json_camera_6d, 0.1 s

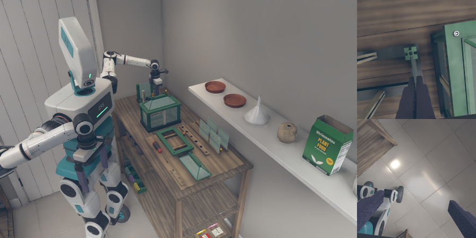R -331 231 1118, 0 83 56, -32 53 -79, 128. L -161 -159 2065, 1 83 56, 48 49 -73, 2. Base. Camera 1159, 0 -83 -56
{"right": {"position": [-0.331, 0.231, 1.118], "rotation": [0.948, 0.177, -0.264, -0.318, 0.532, -0.785], "gripper": 0.128}, "left": {"position": [-0.161, -0.159, 2.065], "rotation": [0.877, -0.280, 0.391, 0.481, 0.490, -0.727], "gripper": 0.002}, "base": [0.000, 0.000, 0.000]}

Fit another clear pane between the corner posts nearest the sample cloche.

{"right": {"position": [-0.331, 0.231, 1.118], "rotation": [0.948, 0.177, -0.264, -0.318, 0.531, -0.785], "gripper": 0.128}, "left": {"position": [-0.161, -0.158, 2.066], "rotation": [0.877, -0.279, 0.392, 0.481, 0.490, -0.728], "gripper": 0.022}, "base": [0.000, 0.000, 0.000]}
